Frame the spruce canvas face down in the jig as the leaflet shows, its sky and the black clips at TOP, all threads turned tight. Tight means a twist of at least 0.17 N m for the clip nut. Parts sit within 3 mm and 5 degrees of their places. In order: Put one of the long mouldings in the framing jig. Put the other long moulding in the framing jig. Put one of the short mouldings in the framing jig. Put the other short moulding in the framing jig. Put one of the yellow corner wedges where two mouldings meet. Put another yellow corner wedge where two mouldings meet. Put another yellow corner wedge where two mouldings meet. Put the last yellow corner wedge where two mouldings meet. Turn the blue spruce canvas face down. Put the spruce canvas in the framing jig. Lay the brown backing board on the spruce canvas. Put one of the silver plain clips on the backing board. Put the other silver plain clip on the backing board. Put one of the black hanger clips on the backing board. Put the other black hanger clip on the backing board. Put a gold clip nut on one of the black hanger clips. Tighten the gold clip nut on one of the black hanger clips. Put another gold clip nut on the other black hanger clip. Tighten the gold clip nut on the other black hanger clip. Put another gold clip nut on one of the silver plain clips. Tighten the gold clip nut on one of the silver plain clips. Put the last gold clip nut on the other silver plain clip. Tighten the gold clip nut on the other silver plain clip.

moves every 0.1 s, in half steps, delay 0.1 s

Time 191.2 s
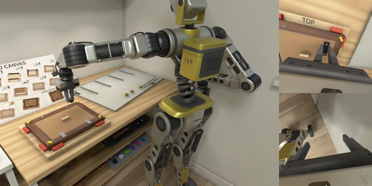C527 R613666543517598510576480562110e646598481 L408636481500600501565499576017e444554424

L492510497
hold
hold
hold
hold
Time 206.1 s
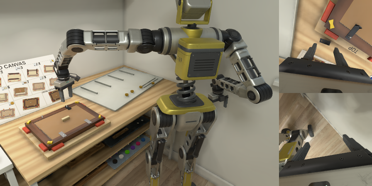C527 R633666522520598503593480532110e642598452 L395647504500600499462500408057e434548460

L500512500
hold
hold
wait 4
L500508500
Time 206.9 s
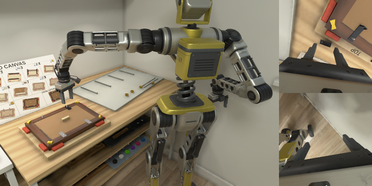C527 R633666522520598503593480532110e642598452 L395649504500600500462500407057e434550462

L500516500
L500528500502500500500
L500536500
L500534498
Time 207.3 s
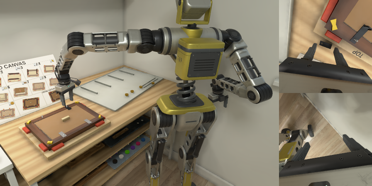C527 R633666522520598503593480532110e642598452 L395654504500600500462500407057e434552463

L500526498500498500500
L500518500
L500512502
hold
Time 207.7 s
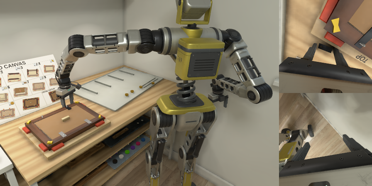C527 R633666522520598503593480532110e642598452 L395659504500600500463501407057e433556466

hold
L500502500500500500460
L500502500500500500460
L500502500500500500460
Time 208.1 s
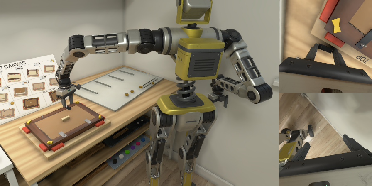C527 R633666522520598503593480532110e642598452 L395659504500600500463500407045e433556466

L500502500500500500490
L500502500500500500490
L500502500500500500490
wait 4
L500488500
L500472500
L498450500
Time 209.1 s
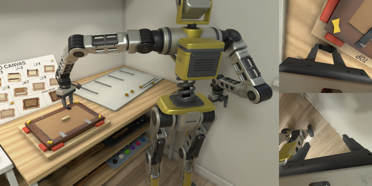C527 R633666522520598503593480532110e642598452 L395657504500600500463500407045e433555466

L500434500500502500500
L506424504500504500500
L517426511500510498500
L540440527500528498500
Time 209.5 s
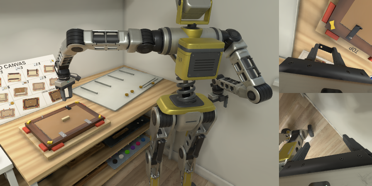C527 R633666521520598503593480532110e642598452 L397641505500600500460500409045e435546459

L565460543500544500500
L586480556500558500500
L599494563500566500500
L605502567500570498500
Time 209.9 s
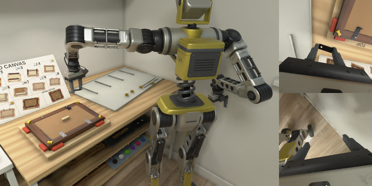C527 R633666522520598503593480532110e642598452 L411636514500600500432500427045e435543457

L605502567500570498500
L603500567500570500500
L601502567500568500500
L595510561500562500500
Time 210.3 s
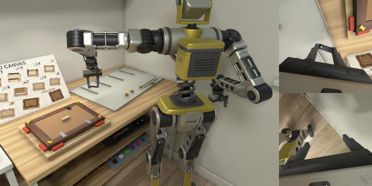C527 R633666522520598503593480532110e642598452 L433636528500600500404500471045e434549462

L582520552500554498500
L555538534502536498500
L529554520502520500500
L513550507500508500500e502520524
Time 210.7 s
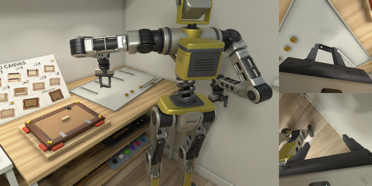C527 R633666522520598503593480532110e642598452 L448642538500600500400500505045e433559472

L504532502
L500514500
L500506498
hold
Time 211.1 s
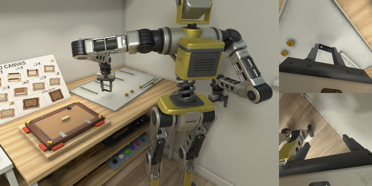C527 R633666522520598503593480532110e642598452 L449648538500600500400500507045e433562475

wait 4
L500508500
L500516500
L500528500
L500536500500498502500
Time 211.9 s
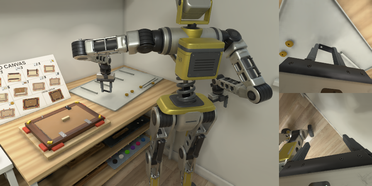C527 R633666522520598503593480532110e642598452 L449650539500600500400500507045e433562476

L500534498
L500526500
L498516500
L500510500
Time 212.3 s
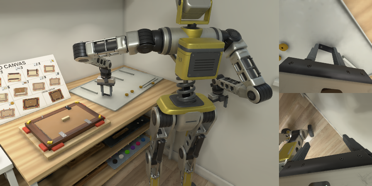C527 R633666522520598503593480532110e642598452 L449656538499600500400499506045e434566478

L500506500
hold
hold
L500502500500500498511
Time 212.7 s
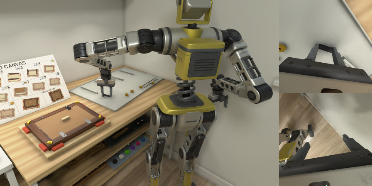C527 R633666521520598503593480532110e642598452 L449657538499600500400499506045e434566478

L500500500
hold
hold
hold
L500488500
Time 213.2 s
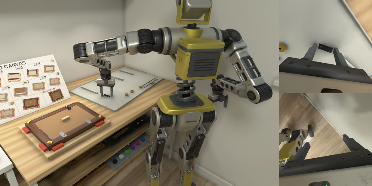C527 R633666522520598503593480532110e642598452 L449657538500600500400500506056e434566478

L500474500
L500458500
L500452500
L500460500
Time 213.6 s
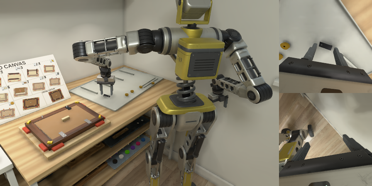C527 R633666522520598503593480532110e642598452 L449652538500600500400500506056e434564476

L500474500
L500488500
L500496500
hold
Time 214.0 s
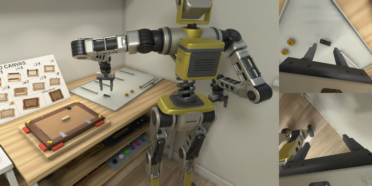C527 R633666522520598503593480532110e642598452 L449646538500600500400500506056e433561475

hold
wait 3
L500486500
L498474500500492496500
L496468500497474484500
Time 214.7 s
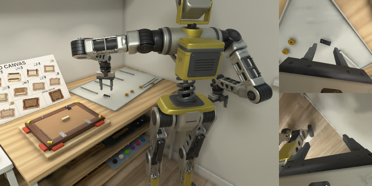C527 R633666522520598503593480532110e642598452 L449644538500600500400500505056e433561474

L494470498494454472500
L492482499489440465500
L490492501485432461473
L490498501479430459500
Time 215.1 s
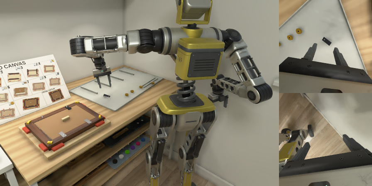C527 R633666522520598503593480532110e642598452 L447639538521598498407520469054e433558472

L490498501473430460500
L490498499467432460500
L490498499463436459500
L488496501457440459500
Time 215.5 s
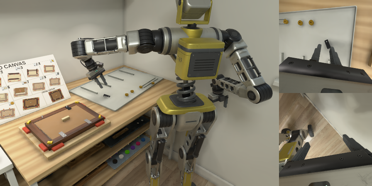C527 R633666522520598503593480532110e642598452 L445639538551586497443531423029e433561475

L488498501453444461500
L490506501453450465500
L490520499456458469500e518542555
L494542498468474478500e522546559
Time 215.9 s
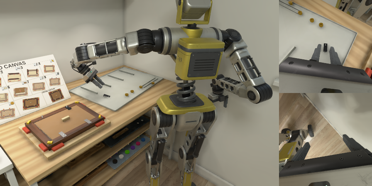C527 R633666522520598503593480532110e642598452 L443639538574567496486511402029e435569483

L496556500483486489500
L498548500494494496500
L498532498
hold
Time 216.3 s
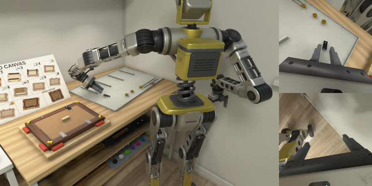C527 R633666522520598503593480532110e642598452 L442649538580560497496500400029e440578494

L500506500
hold
L500500500
hold
hold
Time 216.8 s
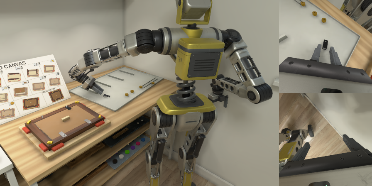C527 R633666522520598503593480532110e642598452 L442650538579561497496500400029e441580495

hold
L506504502500502498500
L514510501500504498500
L524518500500506500500
L528522498500504500500
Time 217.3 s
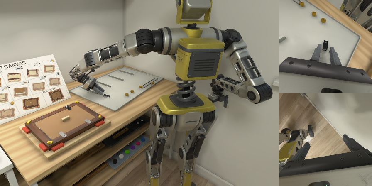C527 R633666522520598503593480532110e642598452 L444652538580560495494500400029e441581496

L526520498
L520516499
L514510499
L510508497
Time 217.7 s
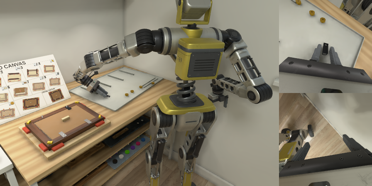C527 R633666522520598503593480532110e642598452 L449655538580560494492500400029e442582494

hold
hold
hold
L500502500500500500471
hold
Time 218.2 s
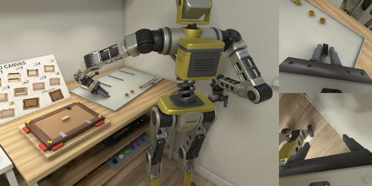C527 R633666522520598503593480532110e642598452 L450656538580560494493500400029e442582493

hold
hold
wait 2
L500490500
L500476500
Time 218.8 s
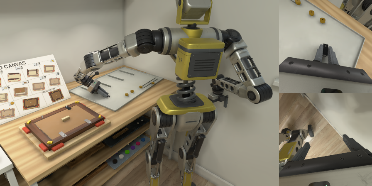C527 R633666522520598503593480532110e642598452 L450656538580560494493500400017e442582493

L498460500500500502500
L498454500501500508500
L498468498502500522500
L500490496503500536500
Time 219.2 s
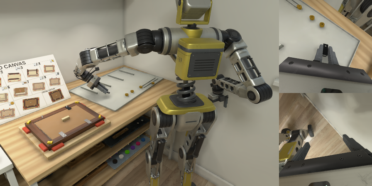C527 R633666522520598503593480532110e642598452 L450648538577564494493500400017e438576488

L498504494503500548500
L496508494504500556500
L494508494504500560500
L494506494504502560500
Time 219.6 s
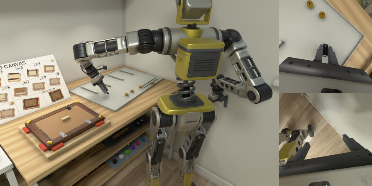C527 R633666522520598503593480532110e642598452 L449649536549587496493499400017e434566478

L494504494504502560500
L494502494504500562500
L492502497506500562500
L490500497506500562500
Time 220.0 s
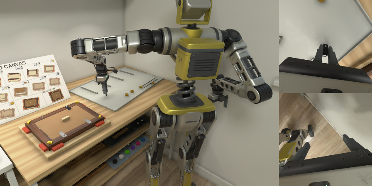C527 R633666522520598503593480532110e642598452 L448649535506600499492499400017e433561473

L492498495504500562500
L492496497504500562500e504528530
L492494497504500562500e507534542
L492492497506500562500e513546545
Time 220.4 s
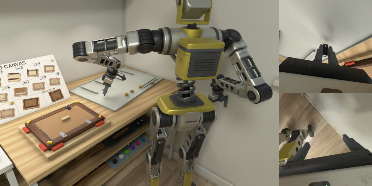C527 R633666521520598503593480532110e642598452 L446649534462592502492499400017e434564477

L494492496506500560500
L496492496504500554500
L496500496503500544500
L498512496502500532500
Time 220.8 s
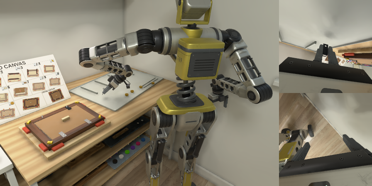C527 R633666522520598503593480532110e642598452 L445647533428569505492500400017e437575486

L500524498501500518500
L500530500
L500526500
L500518500500500500500
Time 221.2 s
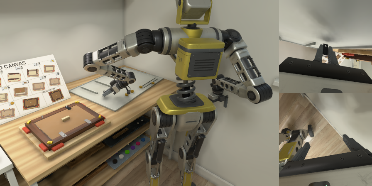C527 R633666522520598503593480532110e642598452 L445652533421560506492500400017e441582490

hold
L500502500
hold
hold
L500500500500500500512
